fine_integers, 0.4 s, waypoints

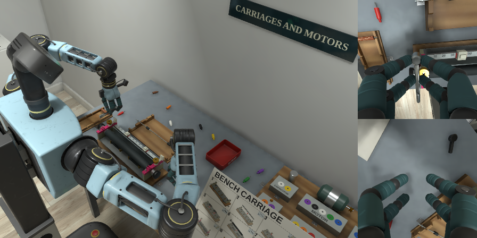R 363 -301 110, -1 0 -100, -66 76 0, 26, tips 19 -21 131, 19 21 131, -19 22 131, -19 -22 131. L 395 170 153, 1 0 -100, -9 -100 0, 8, tips 19 11 129, 19 -14 130, -19 -8 131, -19 9 130. Base. Camera -158 -775 1039, 54 52 -66, 71 -71 3
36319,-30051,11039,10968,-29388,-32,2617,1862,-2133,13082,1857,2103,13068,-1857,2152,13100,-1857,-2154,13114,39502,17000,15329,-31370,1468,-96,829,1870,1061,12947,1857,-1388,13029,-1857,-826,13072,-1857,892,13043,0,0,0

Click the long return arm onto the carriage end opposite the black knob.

36338,-30039,11035,10969,-29390,-23,2629,1862,-2114,13100,1857,2141,13077,-1857,2110,13065,-1857,-2116,13087,37693,16057,16303,-31386,116,85,0,1893,-1229,11650,1857,2301,10481,-1857,2866,10125,-1857,-2648,10346,-6,-1,0
